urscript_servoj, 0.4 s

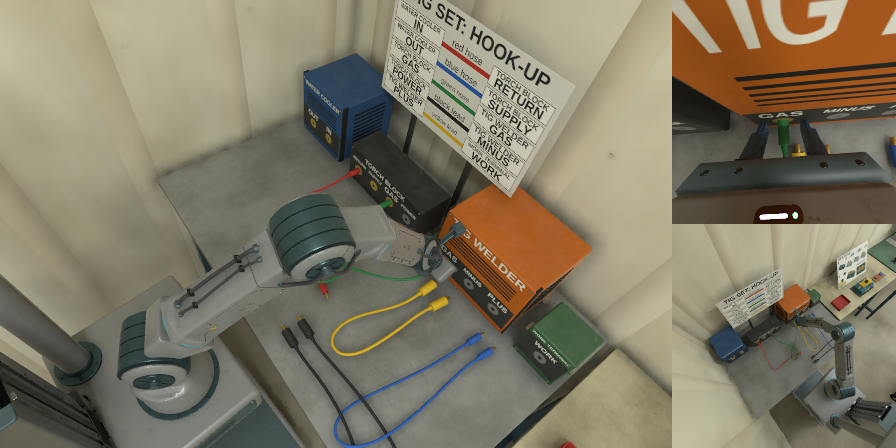R joints 31 40 17 104 -44 1 -152, 680 -168 921, 61 -5 -79, -10 -100 -1, 46. Torso joints 530. Base. Camera 79 -389 1852, 42 41 -81, 75 -66 5
servoj([0.5384, 0.6950, 0.2992, 1.8150, -0.7677, 0.0253, -2.6481])
rq_move(149)
set_torso([0.530])
set_base([0.000, 0.000, 0.0000])

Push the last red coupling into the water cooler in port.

servoj([0.5100, 0.6401, 0.2645, 1.8540, -0.7519, 0.0211, -2.6195])
set_base([0.000, 0.000, 0.0004])
